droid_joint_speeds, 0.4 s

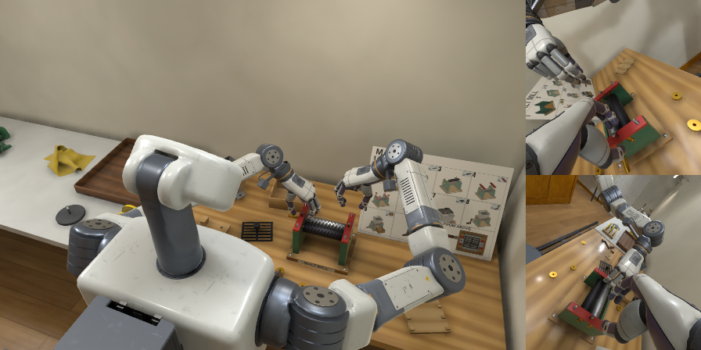R joints 65 36 -47 73 96 -90 -62, 606 -189 958, 2 3 -100, -3 100 3, 37, tips 15 21 125, 23 73 126, 6 73 125, -10 41 66, -21 39 59. L joints 60 11 -54 66 79 -75 -49, 599 -38 870, 0 -4 -100, 0 100 -4, 37, tips 15 -21 124, 23 -73 125, 6 -73 125, -10 -41 66, -21 -39 59. Torso joints 670. Base. Camera -289 -301 1780, 71 31 -63, 38 -92 -3

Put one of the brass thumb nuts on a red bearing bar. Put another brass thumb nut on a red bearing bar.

[-0.07, 0.02, -0.01, 0.18, -0.03, 0.06, 0.12, 0.62, 0.000, 0.000, 0.000, 0.000, 0.000, 0.000, 0.000, 0.000, 0.000, 0.000, 0.000, 0.000, 0.000, 0.000, 0.000, -0.01, 0.29, 0.10, 0.60, 0.01, -0.17, 0.43, 0.61, 0.000, 0.000, 0.000, 0.000, 0.000, 0.000, 0.000, 0.000, 0.000, 0.000, 0.003, 0.002, 0.000, 0.000, 0.000, 0.000, 0.000, 0.000, 0.000]
